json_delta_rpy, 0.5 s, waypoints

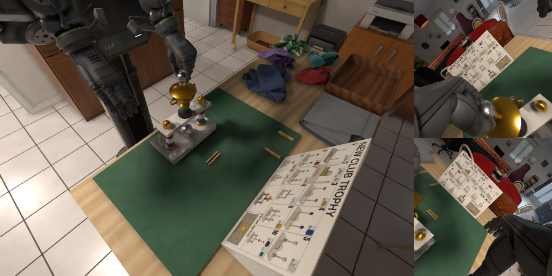R 403 -198 354, -7 -2 -100, 100 4 -7, 81, tips 13 -13 102, 18 92 103, 3 92 104, -11 92 101, -23 89 85. L 403 1 317, -1 0 -100, -100 -2 1, 15, tips 13 -20 104, 13 -59 105, 5 -37 58, -8 -34 51, -17 -33 47. Base. Camera 777 -321 657, -39 47 -79, 74 67 3

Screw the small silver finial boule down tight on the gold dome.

{"right": {"position": {"x": 0.2, "y": 1.0, "z": 0.1}, "rotation": {"roll": -0.1, "pitch": 0.0, "yaw": 0.0}, "thumb": {"thumb_x": 0.0, "thumb_y": -0.7, "thumb_z": -0.5}, "index": {"index_x": 0.0, "index_y": 0.1, "index_z": -0.3}, "middle": {"middle_x": 0.1, "middle_y": 0.1, "middle_z": 0.4}, "ring": {"ring_x": 0.0, "ring_y": 0.2, "ring_z": -0.1}, "little": {"little_x": -0.5, "little_y": 0.2, "little_z": -0.6}}, "left": {"position": {"x": 0.2, "y": 0.3, "z": 0.2}, "rotation": {"roll": -0.2, "pitch": -0.6, "yaw": -67.6}, "grip": 0.00, "thumb": {"thumb_x": 1.3, "thumb_y": -17.3, "thumb_z": -4.7}, "index": {"index_x": 2.9, "index_y": 18.6, "index_z": -5.1}, "middle": {"middle_x": 0.0, "middle_y": 0.0, "middle_z": -2.5}, "ring": {"ring_x": 0.0, "ring_y": 0.0, "ring_z": -2.3}, "little": {"little_x": -0.1, "little_y": 0.0, "little_z": -2.3}}, "base": {"forward": -0.1, "left": 0.1, "turn_left": 0.0}}
